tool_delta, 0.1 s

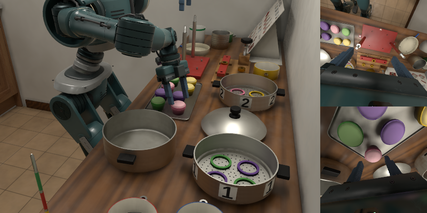R 64 488 927, 22 94 -24, 74 0 67, 62. L 108 254 1337, 0 100 0, 32 0 95, 110. Base. Camera 552, 0 49 87, 100 0 0

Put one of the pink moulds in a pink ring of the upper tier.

R508501517500500500500 L500500500 B500500500
